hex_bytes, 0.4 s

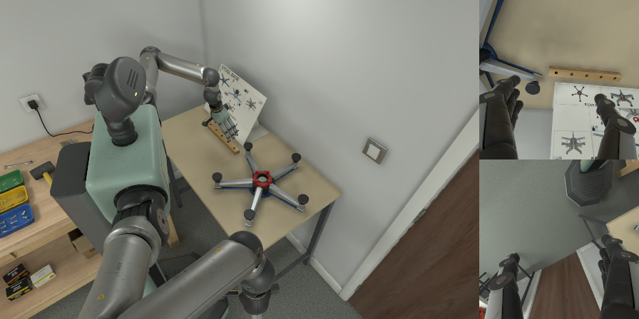R 30 838 230, 0 100 0, -13 0 99, 126, tips 0 -75 145, 23 74 147, 0 74 147, -23 74 147. L -83 960 1074, 16 97 19, -62 -5 78, 123, tips 0 68 145, 23 -69 147, 0 -72 147, -23 -68 147. Base. Camera 1165, 0 74 67, 100 1 0

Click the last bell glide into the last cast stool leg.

8058017FE80080080000080080080080080080080080080080080080086E8557C780E7BE7F800080081A8008007E77FF8008008008007E17FF800800800
